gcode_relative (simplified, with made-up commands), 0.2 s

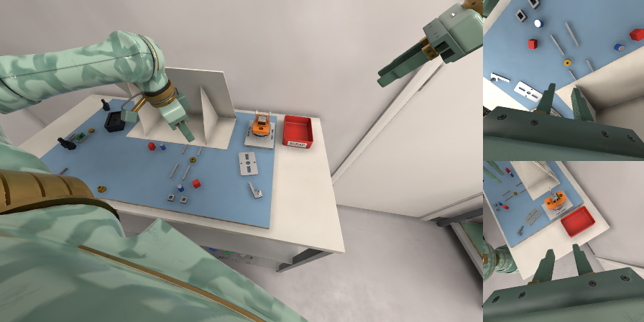R 631 -54 302, -1 50 -87, 100 1 0, 36. L 380 356 142, 17 -9 -98, 45 89 0, 32. Base. Head 30 52. Camera 151 38 467, 53 31 -79, 50 -86 0

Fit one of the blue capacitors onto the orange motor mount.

T2 G91 G1 X-8.9 Y48.6 Z-25.5 A-0.5 B-1.0 C-4.6 S31.9
